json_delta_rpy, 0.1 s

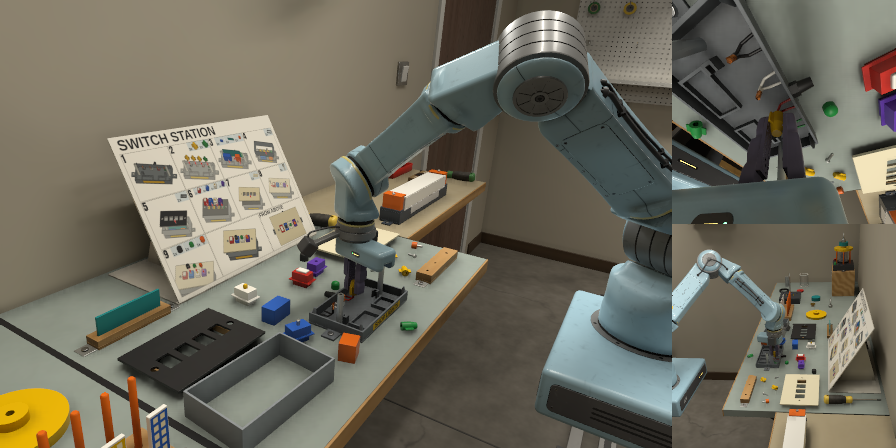R 513 209 37, 0 0 -100, 97 -25 0, 13. Camera 125 903 437, 49 -80 -34, -84 -54 5

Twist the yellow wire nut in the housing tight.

{"arm": {"position": {"x": -0.9, "y": -0.6, "z": 0.1}, "rotation": {"roll": 0.0, "pitch": 0.0, "yaw": -12.1}, "grip": 0.15}}
